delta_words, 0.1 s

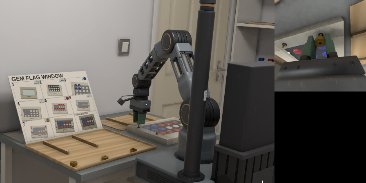R 42 494 1917, 0 100 -1, -59 1 81, 25. Base. Camera 561, 1 18 98, 100 -7 0

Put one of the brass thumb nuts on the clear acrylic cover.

R down 5 tipaway 0 close 4 B500500500
